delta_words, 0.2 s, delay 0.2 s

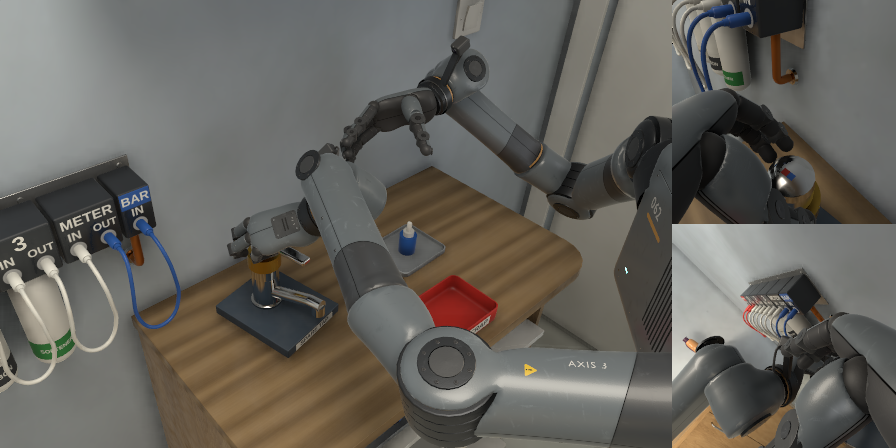R 86 462 793, -16 26 -95, -98 9 19, 96, tips 17 -13 122, 29 106 123, 6 107 125, -18 107 121. L -107 635 776, -22 81 54, 93 0 38, 55, tips 17 -11 124, 27 -82 125, 6 -83 124, -13 -40 67. Base. Camera 796, 1 61 79, 100 -2 0

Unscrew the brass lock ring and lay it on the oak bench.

R right 0 L right 0 close 15t500493500i500509500m500509500r500500499
